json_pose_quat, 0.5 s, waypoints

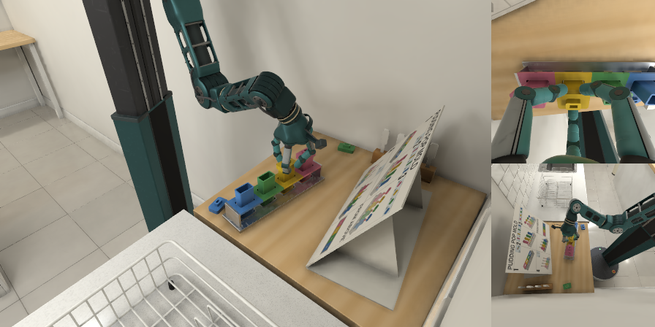R 460 -188 1014, -5 4 -100, -89 -46 3, 33, tips 0 -19 148, 18 10 148, -30 17 152. Base. Camera 599 -906 1549, -28 76 -59, 95 32 -5
{"arm": {"position": [0.460, -0.188, 1.014], "rotation": [0.003, -0.854, 0.520, 0.029], "gripper": 0.033, "thumb": [0.000, -0.019, 0.148], "index": [0.018, 0.010, 0.148], "middle": [-0.030, 0.017, 0.152]}, "base": [0.000, 0.000, 0.000]}

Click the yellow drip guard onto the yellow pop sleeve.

{"arm": {"position": [0.460, -0.188, 0.998], "rotation": [0.002, -0.854, 0.520, 0.031], "gripper": 0.015, "thumb": [0.000, -0.008, 0.143], "index": [0.000, 0.000, 0.138], "middle": [0.001, -0.001, 0.137]}, "base": [0.000, 0.000, -0.001]}
